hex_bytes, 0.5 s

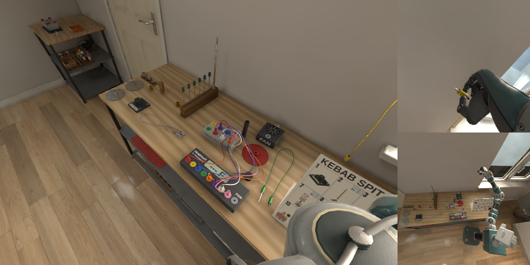R 554 103 467, 21 91 35, 82 -36 44, 1, tips 18 35 106, 19 56 107, 7 46 63, -10 43 56, -22 42 51. Base. Camera 742, 0 76 66, 100 0 0

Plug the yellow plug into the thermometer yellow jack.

A318985438CB8957DAFFF800800800800800800800800800800800800800800800800800800
